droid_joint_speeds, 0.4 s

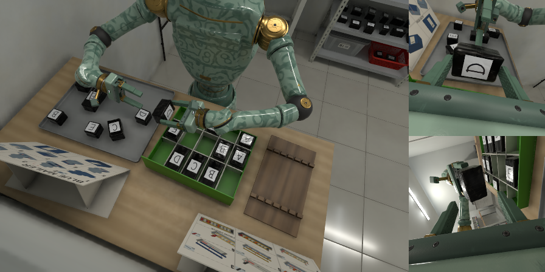R joints 58 51 -41 100 -67 72 3, 514 -134 184, 0 98 -20, 0 -20 -98, 72. L joints 83 40 -74 101 -62 45 -70, 519 -5 182, 0 -96 -29, -100 1 -1, 84. Torso joints 228. Base. Camera 937 265 880, -47 -15 -87, -37 93 4

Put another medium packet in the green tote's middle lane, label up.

[0.66, 0.09, -0.57, 0.22, -0.93, 0.34, 0.62, 0.35, 0.77, -0.07, -0.66, 0.03, -0.64, 0.47, 0.58, 0.26, 0.000, 0.000, 0.000, 0.000]
